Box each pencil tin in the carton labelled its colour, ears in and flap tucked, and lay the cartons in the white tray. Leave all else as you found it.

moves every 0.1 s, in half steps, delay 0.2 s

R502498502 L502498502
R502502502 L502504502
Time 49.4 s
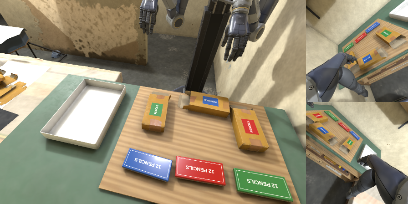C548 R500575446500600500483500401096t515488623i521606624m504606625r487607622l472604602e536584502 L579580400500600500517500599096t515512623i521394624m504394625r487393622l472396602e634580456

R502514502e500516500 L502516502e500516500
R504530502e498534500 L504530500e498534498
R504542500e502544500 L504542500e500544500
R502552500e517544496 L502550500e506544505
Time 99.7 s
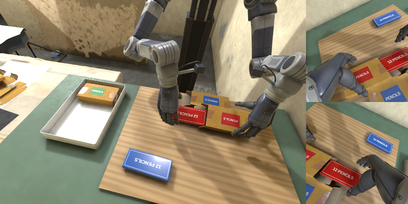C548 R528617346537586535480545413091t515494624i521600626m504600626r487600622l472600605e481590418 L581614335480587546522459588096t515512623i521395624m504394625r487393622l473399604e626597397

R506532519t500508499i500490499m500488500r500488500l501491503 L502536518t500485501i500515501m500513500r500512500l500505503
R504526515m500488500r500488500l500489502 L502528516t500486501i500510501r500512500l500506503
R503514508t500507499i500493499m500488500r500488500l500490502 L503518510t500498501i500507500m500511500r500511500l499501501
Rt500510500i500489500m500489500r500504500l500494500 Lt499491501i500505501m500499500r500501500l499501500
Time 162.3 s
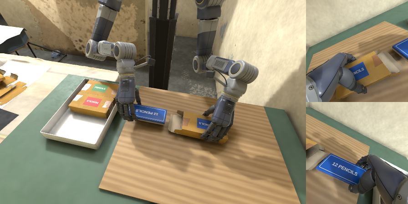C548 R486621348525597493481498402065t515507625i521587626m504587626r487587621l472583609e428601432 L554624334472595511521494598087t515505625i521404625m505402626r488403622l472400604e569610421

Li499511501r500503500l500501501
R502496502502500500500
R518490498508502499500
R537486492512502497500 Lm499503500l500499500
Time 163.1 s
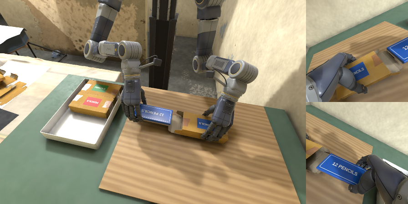C548 R495621346526597500480505402065t515507624i521587626m503587625r488587621l472583609e433597420 L554624334472595511521495598087t516505625i521404625m504403626r488403621l472402606e568610421

R570504488e535478454
R568504487e541480458
R562504489e542482468
R553506490e537484474
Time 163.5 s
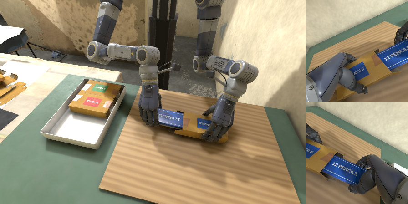C548 R512623343525597500480505402065t516507624i521587626m503587625r488587621l472583609e442593410 L554624334472595511521495598087t516505625i521404625m504403626r488404621l473403606e569610421

R543506493
R533506496t500514500i500493500m501496500r500498500
R518502498t500505500i500498500m500499500r500499500 Lt497483502m501503500r500503501
Rt500499500i500501500m500501500r500501500l500501500
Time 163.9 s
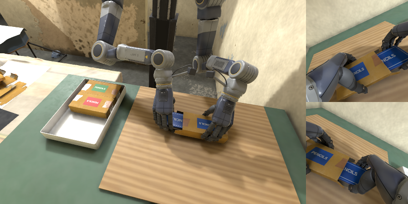C548 R523624340525597500480505402065t516507624i521587626m503587625r488587621l472583609e449590406 L554624334472595511521495598087t516505625i521404625m504403626r488404621l473403606e568610421

Rt500498500i500502500m500502500r500502500l500503500
Rt500497500i500503500m500503500r500504500l501502500
Rt500496500i500504500m500504500r500505500l500505500 Li501511501r500501500l499500500
Rt500496500i500504500m500504500l500506499
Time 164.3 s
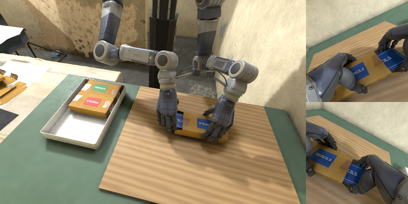C548 R525625340526597500480505402069t515505624i521588626m503588625r488588621l472584609e449590406 L554624334472595511521495598087t516505625i521404625m504403626r488404622l473403606e568610421

Rl500505499
Rt500499500l500505498
hold
hold
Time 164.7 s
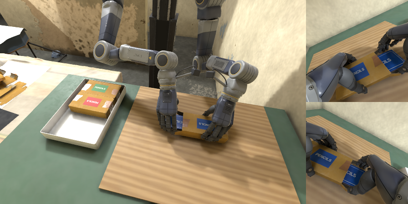C548 R525625340526597500480505402077t515500624i521592626m503593625r488593621l473591609e449590406 L554625334472595511520495598086t516505625i521404625m505403626r487404622l473403606e568610421

R475502505
R449504510t500502500l500502499
R430506516498498500500t500501500
R427506522t500505500i500497500m500496500r500496500l500496501e449526547
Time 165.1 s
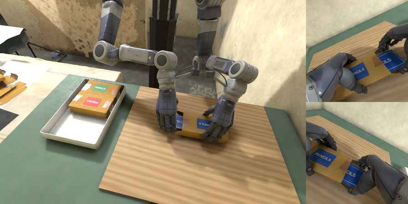C548 R521625341525597500480505402077t515500624i521593626m504593625r488593621l473593608e446592409 L554625334472595511521495598086t515505625i521404625m505403626r487403622l473403606e568610421

R456504537498498496500t500506500i500496500m500495500r500495500e463526548
R497504550499500494500r500495500l499497501e485526543
R534502534498500496500t500504500i500496500m500495500r500496500e511510511
R557502508500500498500t500501500i499500500m501500500e529492477
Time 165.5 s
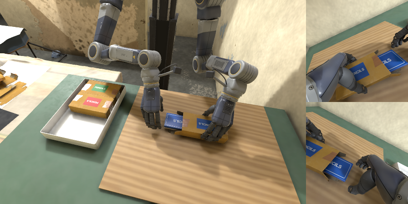C548 R510626347528596498481504402069t515505624i521590626m504589625r488589621l474586610e438598419 L554624334472595511521495598086t515505625i521404625m505403626r487403622l473403606e568610421

R565502493500500498500t500506500i500497500m500498500l499503499e539482460 Lr500502500l499499500
R566502489t500513500i500494500m500497500e541482460
R561500491498500498500t500517499i500492500m500495500e540482466
R549498493t500510499m500495499r500494500l499497499 Lt500483502l499498499
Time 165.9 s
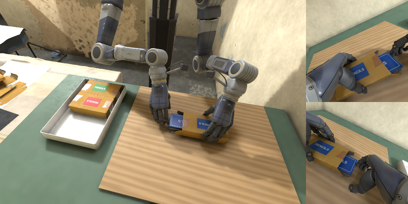C548 R520627349530596498481504402064t515508624i521588626m504587625r488586621l473585610e443596415 L554625334472595511520495598086t515505625i521404625m505403626r487403622l473402606e568610421

R519494492498500496500t501512498i500492499m500493499r500491500l499494499
R492492485499500494500t500506499i500493499m500493499 Lt501484502l499497499
R483496474499502494500t500510498i500492499m500493500l500498499 Ll500499500
R488500466499500494500t500503500m500495500r499497500l500499500
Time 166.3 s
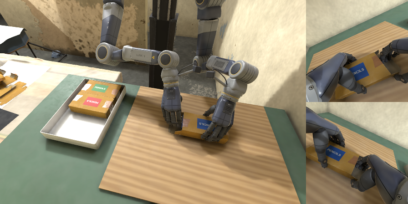C548 R530627346532595498481504402038t516525623i521577625m504579625r488580621l472580610e449593410 L554625334472595511521495598086t514505625i521404625m505403625r487403622l471400605e569610421

R499500470498500496500t499490502i500501501m500499501l500499500
R505498476m500501501r500499500
R489498487 Lt502484502m499503500l500498499
R466498494t500496500
